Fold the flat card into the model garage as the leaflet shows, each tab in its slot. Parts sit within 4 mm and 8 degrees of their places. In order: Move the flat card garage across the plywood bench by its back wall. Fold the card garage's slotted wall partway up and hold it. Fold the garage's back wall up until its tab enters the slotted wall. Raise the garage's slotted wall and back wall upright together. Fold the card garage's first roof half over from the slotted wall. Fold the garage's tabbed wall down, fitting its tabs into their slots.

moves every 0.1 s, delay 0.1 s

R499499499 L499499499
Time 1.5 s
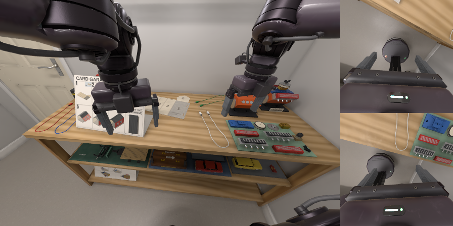C539 R561566326500600500597500523110e593497257 L474560302500600500597500523110e430486231 E486538

B500500498
B500502494
B500504489
R499499498 L499500498 B500505483
B501507477
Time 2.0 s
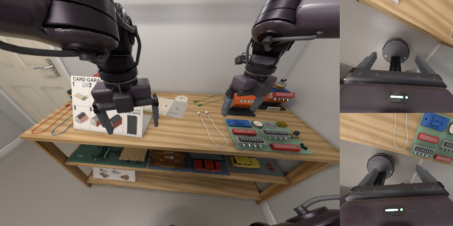C539 R560566326500600500597500523110e593497257 L474560302500600500597500523110e430486231 E486538

B501509471
B501510465
B501511461
B501513456
B501515451
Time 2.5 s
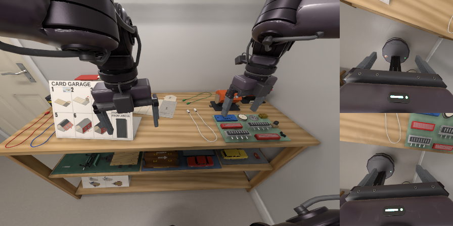C539 R560566326500600500597500523110e593497257 L474560302500600500597500523110e430486231 E486538

B501516446
B502517442
B502519438
B502520435
B502520432
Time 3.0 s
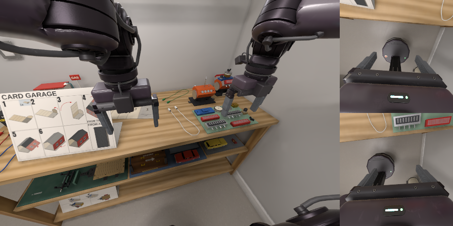C539 R560566326500600500597500523110e593497257 L474560302500600500597500523110e430486231 E486538

B503521428
B503522425
B503523423
B503524421
B503524419
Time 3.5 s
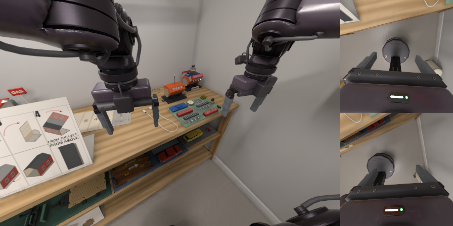C539 R560566326500600500597500523110e593497257 L474560303500600500597500523110e430486231 E486538

B503524418
B503524417
B503525417
B503525417
B503524417
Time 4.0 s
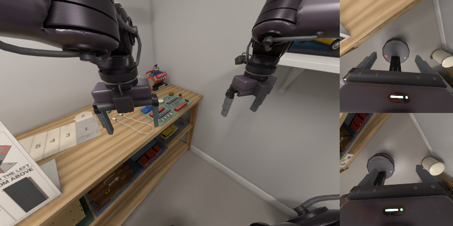C539 R560566326500600500597500523110e593497258 L474560303500600500597500523110e430486231 E486538

B503524418
B503524420
B503524421
B503523423
B502522425
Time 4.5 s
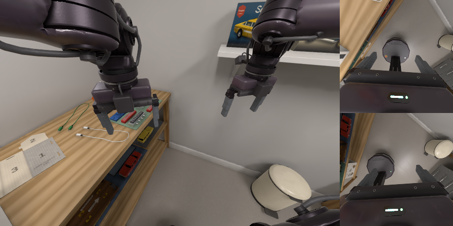C539 R560566326500600500597500523110e593497258 L474560303500600500597500523110e430486231 E486538

B502521428
B502520431
B502519434
B502519438
B502518442
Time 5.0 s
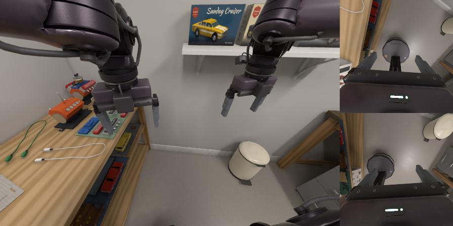C539 R560566326500600500597500523110e593497258 L474560303500600500597500523110e430486231 E486538

B502516446
B502514451
B501513456
B501512461
B501510466
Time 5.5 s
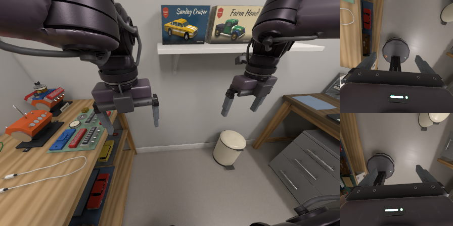C539 R561566326500600500597500523110e593497259 L474560302500600500597500523110e431486230 E486538

B500508471
B500507477
B500506482
B500504488
B500502494
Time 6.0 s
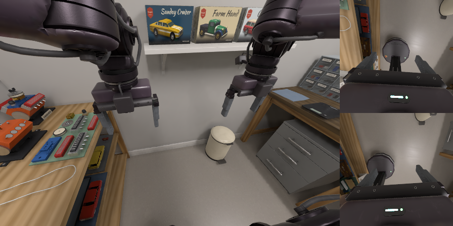C539 R561566326500600500597500523110e593497257 L475560302500600500597500523110e431486231 E486538

hold
hold
hold
R499495498e499496502 L499495498e501496501
R499488498e499489502 L499488498e501489501
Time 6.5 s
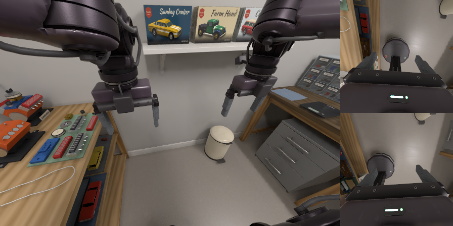C539 R560566326500600500597500523110e593497257 L474560302500600500597500523110e430486231 E486538

R499481499e499482501 L499482499e501483502
R499476499e497478501 L499477499e502480501
R499474499e496477501 L499475498e503479500
R499476498e497478501 L499476498e502479500
R500479498e499480502 L499479499e501480502
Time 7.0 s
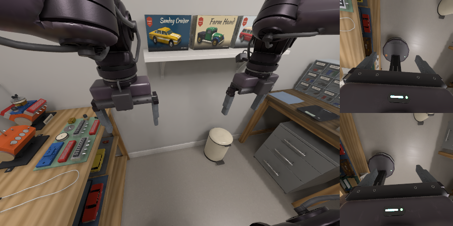C539 R560564326500600500597500523110e592497257 L474559302500600500597500523110e431487230 E486538

R500481499e500481502 L499481499e501481502
R499480499e499481502 L500481499e501481502
R499480499e499480502 L499481498e501481502
R499481498e500480502 L499481498e500480502
R499482498e501480502 L499481498e500480502
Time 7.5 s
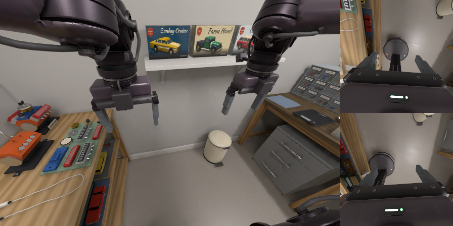C539 R560564326500600500597500523110e592496257 L474559302500600500597500523110e431485230 E486538

R499485499e503482503 L499485498e499481504
R499492499e502490503 L499493499e499489504
hold
hold
hold
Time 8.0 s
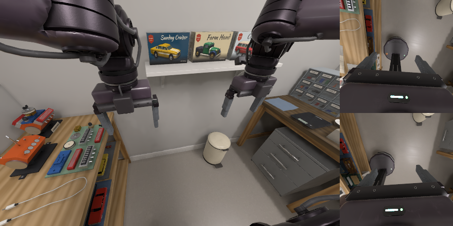C539 R560566326500600500597500523110e593497257 L474561302500600500597500523110e430486231 E486538

hold
hold
E510501
E533504
E565508
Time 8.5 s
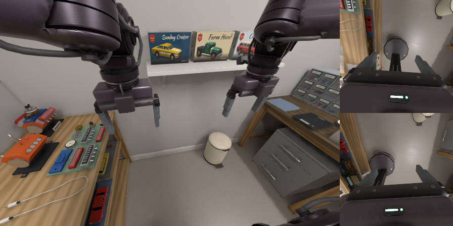C539 R565566323500600500598500519110e594497253 L478560304500600500598500519110e431486234 E489539

E597512
L499499498 E623515
E639517
E643518
E635517
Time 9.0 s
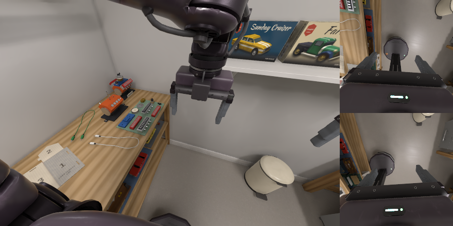C543 R607564273500600500593500463110e594495198 L523559303500600500593500463110e446484270 E522543

E616515
E586511
E551506
hold
hold
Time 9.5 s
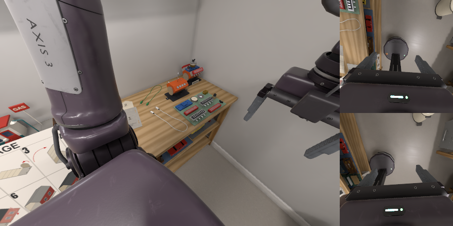C547 R616562213500600500561500421110e567494154 L559557281500600500561500421110e475482291 E552546

hold
hold
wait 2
R501504499509495505492e501506489 L490496490488502502500
R504510498518489510500e505517475 L482492481475503503500
R505514498525483511500 L476484483465504503500
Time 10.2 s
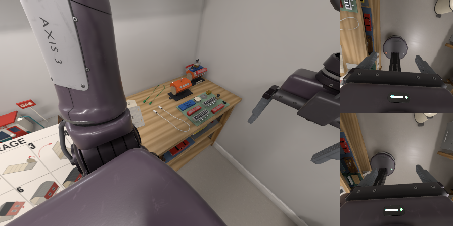C547 R617564211494599509565511424110e567497148 L557556277498599487559491420110e473486303 E553547

R506517499530480510500 L472477490460504503500
R504520501532479508492 L470473504459501502500
R502522502533478505500 L470472518459499501500
R499523505533479502492 L469477533461496499500
R497525507533480499500 L469483544464492498500
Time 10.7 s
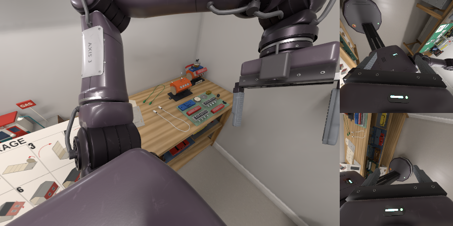C547 R620575211466576555581554475088e575524129 L542543279495564424558440445110e455519339 E553547

R494528510534481495492 L469492550469489498500
R491531513535482493500e510545492 L469501552473487499500
R488533517534484491492e508536497 L469508550478485500500
R486533519532486490500e510530500 L470513546482485501500
R487524515523491493492 L478510531488489501500
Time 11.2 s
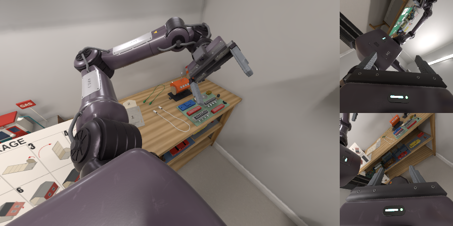C547 R616592219448536578584538538070e581546125 L526543307519517403563422499110e429551338 E553547

R492514509511497496500 L488506516495494501500
R496507505506499497492 L494504507498496501500
R496506504506499498500 L495503505499497501500
R495506505506499498492 L493503506498497501500
R494506505506498497500 L493503507498497501500
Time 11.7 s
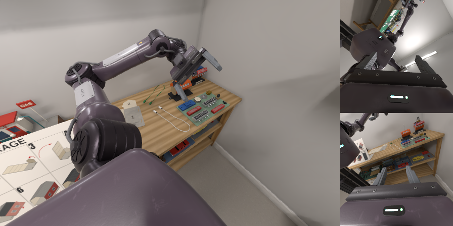C547 R613599224445522580583522551048e583551126 L520546315530508405564424514110e425555336 E553547

R494506505506498497492e504508502 L492504508498497501500e493499495
R494506505506499498500 L492504508498496501500e490494493
R495506505506499498492 L492508508498495501500e489495491
R494508505506498498500 L491509509498495501500e490499492
R494506506506498497492 L491505508498496501500e491499493
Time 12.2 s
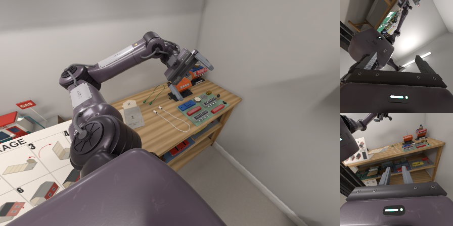C547 R610603227443515581582512556030e585555127 L516549320537505407564426521110e420555332 E553547

R489512512511498494500 L485510514497492503500e483498484
R482520520517498491500 L476517523496487506500e473495473
R476524526520498490500 L468521528496483508500e470489466
R472525530522498489500 L462524530497480511500e471478460
R469526532522499488500 L459527531499479514500e476466458
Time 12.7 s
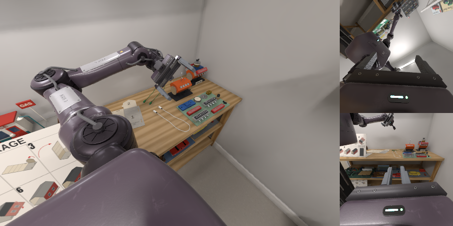C547 R602613238441501580579484559022e588569132 L505557331557504418563434541110e406550316 E553547

R467526533521501488497 L458528531502479518500e486455461
R466524533519503488497 L458526531505479521500
R464522534517504487497 L458526531507481524500
R462522534517504487500 L458526533509483526500
R460521535516505487500 L460525535512487528500
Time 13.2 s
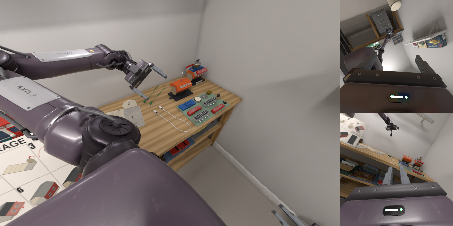C547 R583626257441484579572445543019e590588143 L481573350577536447564455562110e407521300 E553547

R459519535514507487500 L462525537513490529500
R457517533513507486500 L465527540514493529500
R455516532511507486500 L466528543515496528500
R454516532510508486500e494523524 L467531546515499527500
R453515531509508485500 L468535548515502526500e543493534
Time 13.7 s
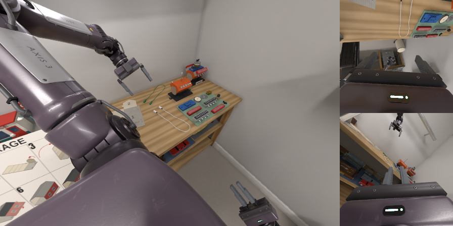C547 R558637277446478581558420517019e587603156 L461587373550583473574476563110e432500309 E553547

R453513530507508485500 L468539547515504523500
R452512529505509485500 L467542544514506520500
R451511528504509484500 L465544540513507518500e530517534
R450511526503508483500 L464545536513507516500e530522534
R449510525501507481500 L461545531513507513500e525527532
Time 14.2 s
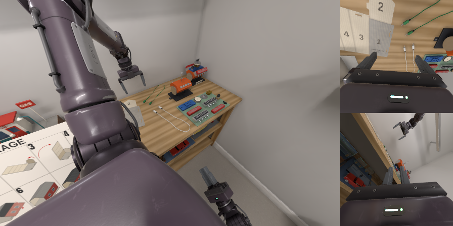C547 R531644294454483587533405499019e579615169 L443610398511599495586493550110e450506328 E553547

R449510524499507481500 L458545526512508510500e519533531
R454508519498505483500 L459539518510507508500e513533526
R461506514497504485500 L463531510508506506500e507530520
R477503507498502490500 L477517504e503520511
R493500501 L491504499502501501500
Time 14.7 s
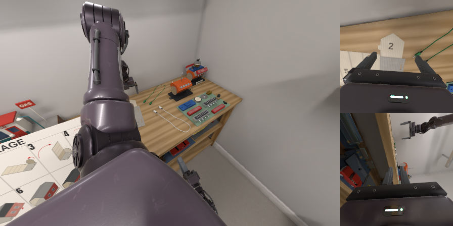C547 R507649305460499592501400500019e571622180 L423631410496599512593500537110e457522339 E553547

hold
hold
hold
hold
hold
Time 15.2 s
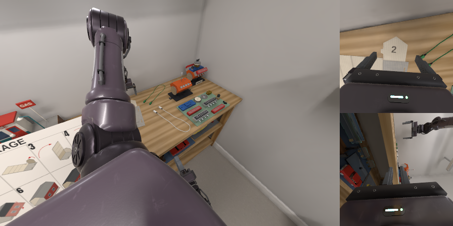C547 R506649306460500592500400500019e571622180 L422631410495599513593500537110e457522340 E553547

L499499498
hold
hold
R499499499 L500499498
hold
L499505500
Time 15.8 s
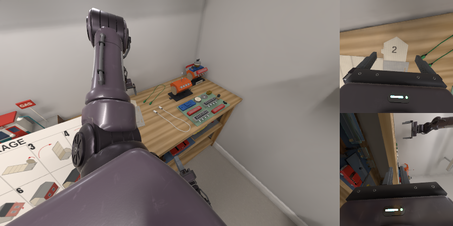C547 R506649306460500592500400500019e571622180 L422632410495599513593500537110e457522340 E553547

L497521504
L495534506
L494535506
L496527504
L499517500
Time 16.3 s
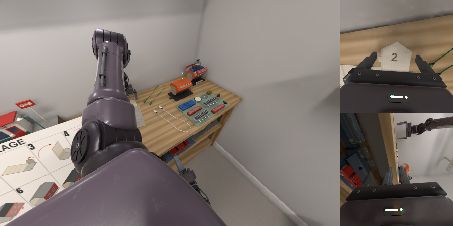C547 R506649306460501592500400500019e571622180 L420646413495599512593500537110e454532343 E553547

L500509498
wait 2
L500501498500500500500
hold
L500501498500500500481
hold
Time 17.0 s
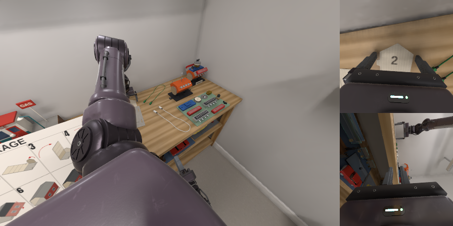C547 R506649306460500592500400500019e571622180 L420649414495599513593500536110e452536345 E553547

hold
hold
hold
hold
L500497498500500500495
L502488499
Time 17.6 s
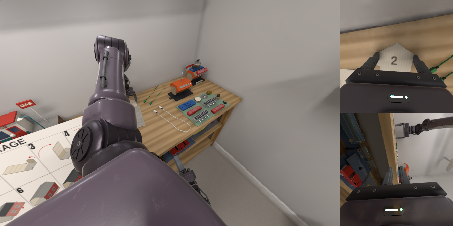C547 R506649306460500592500400500019e571622180 L420649413495599513593500536095e453536344 E553547

L507475502499500500500
L514464504
L522464507499500500500
L531475512498500499500
L539486516
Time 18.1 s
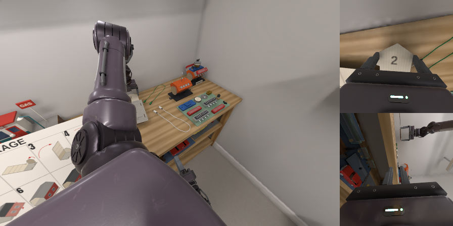C547 R506649306460500592500400500019e571622180 L430634418496599511593500536095e458527343 E553547

L542493517499501500500
L545494518500502500500
L545494517500502500500
L545493516
L544495512
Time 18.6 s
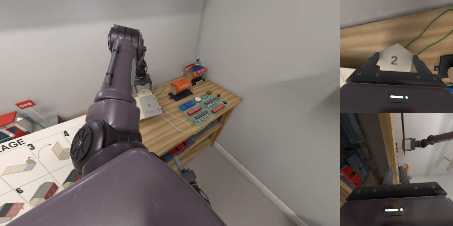C547 R506649306460500592500400500019e571622180 L455631428496599510594501534095e468531345 E553547

L543497505500498499500
L541500490500494499500
L537503476500492500500
L527504464500492500500e515477489
L517505456500493500500e503473487
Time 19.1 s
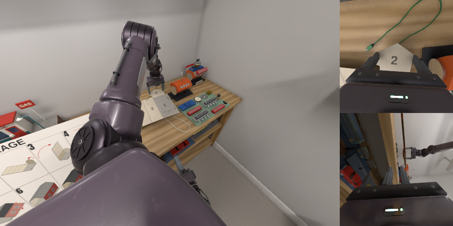C547 R506649305460500592500400500019e570622180 L475633421495599510590500544095e478524341 E553547

L512506453500495500500e493474488
L511507452500495500500e486478490
L511507451500495500500e480483491
L510507451500495501500e476489493
L510507452500495501500e472495496
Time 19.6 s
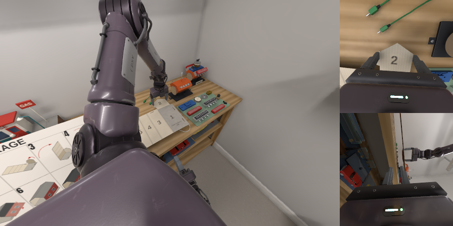C547 R506649306460500591500400500019e570622180 L482637395494599510585500553095e469512335 E553547

R501500499 L510508457500495501500e476501500
R502500502 L507512468e489505503
R503500505 L504516479500498500500
R504500506500501500500 L502520489
R503500505 L500518495500500501500
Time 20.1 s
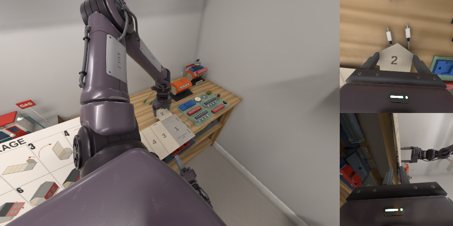C547 R507649308460500592500400500019e570622182 L486645380492599511581500558095e462514337 E553547

L499509498
hold
hold
hold
hold
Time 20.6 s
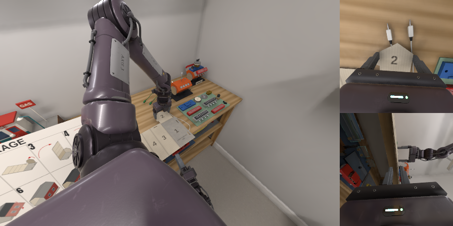C547 R508649308460500592500400500019e570622182 L485648379492599511582501558095e463516338 E553547

hold
R501499499 L501498499
R501499498
hold
hold
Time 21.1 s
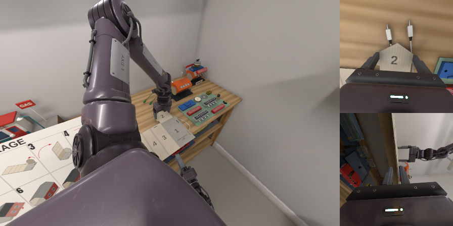C547 R508649308460500592500400500019e570622182 L486648379492599511582501558095e464516338 E553547

hold
R496499505
R493498510
R492497512501500500500
R492497511501500500492
R492497511
